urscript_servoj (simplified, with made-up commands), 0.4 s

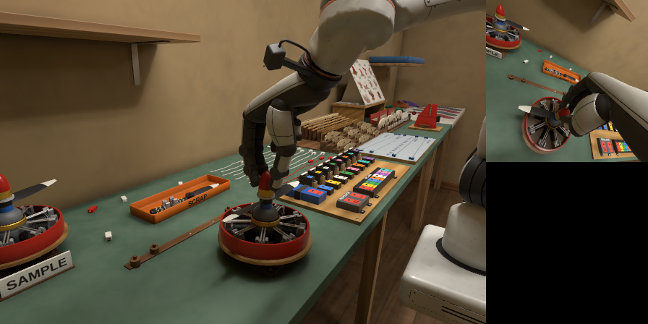R joints -64 1 103 -65 89 67, 396 381 144, 1 0 -100, 94 -33 1, 14, tips 19 48 176, 35 83 178, 8 83 177, -15 61 80, -31 59 73. Torso joints 328. Base. Camera 111 821 334, 59 -76 -29, -79 -62 1
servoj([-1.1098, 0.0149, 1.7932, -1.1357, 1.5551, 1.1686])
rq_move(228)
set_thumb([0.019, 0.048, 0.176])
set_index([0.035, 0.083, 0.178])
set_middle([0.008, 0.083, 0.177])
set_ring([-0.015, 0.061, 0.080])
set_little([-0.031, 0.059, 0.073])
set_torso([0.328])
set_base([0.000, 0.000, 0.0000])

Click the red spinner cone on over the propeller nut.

servoj([-1.1072, 0.0172, 1.7800, -1.1305, 1.5736, 1.1433])
rq_move(255)
set_thumb([0.026, 0.094, 0.155])
set_index([0.030, 0.060, 0.168])
set_middle([0.007, 0.062, 0.166])
set_little([-0.031, 0.059, 0.072])
set_torso([0.326])
